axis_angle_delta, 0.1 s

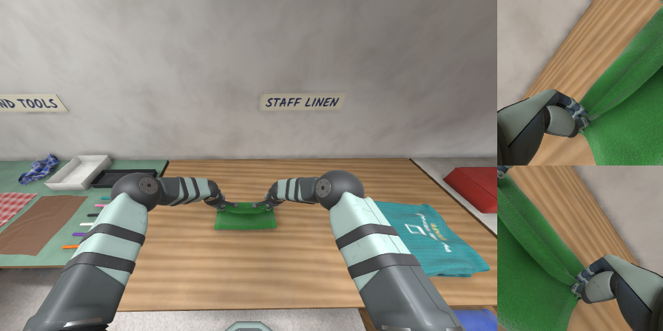R 599 -91 839, -18 -1 -98, 98 4 -18, 0, tips 12 36 103, 14 49 105, 3 49 104, -10 44 102. L 596 125 840, -16 -1 -99, -99 -5 16, 0, tips 12 -38 103, 17 -50 106, 3 -48 104, -11 -43 102. Base. Head 0 42. Camera 140 1 1535, 74 0 -67, 0 -100 0

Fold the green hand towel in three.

right position: 0.4 -0.1 -0.7; rotation: -0.01 -0.75 -0.66 0.1; thumb: 0.4 2.4 -1.3; index: 0.2 -1.8 -0.7; middle: 0.1 -0.6 -0.2; ring: 0.0 0.1 0.0
left position: 0.4 0.1 -0.7; rotation: 0.76 -0.49 0.43 0.1; thumb: 0.4 -2.2 -1.2; index: -0.1 1.8 -0.8; middle: 0.1 0.6 -0.2; ring: 0.0 0.0 0.0
